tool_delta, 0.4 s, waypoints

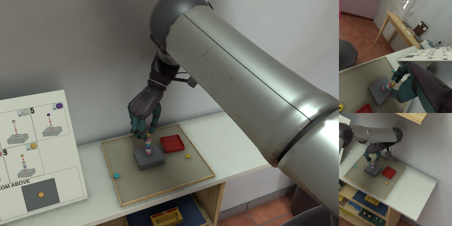R -52 511 625, 0 100 0, -65 0 -76, 21, tips 15 29 124, 23 65 125, 7 65 125, -10 40 66, -21 39 59. Camera 630, 1 57 82, 100 -2 0

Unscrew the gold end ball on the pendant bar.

R502499500500500554501t500499500i500500500m500500500r500500500l499500500
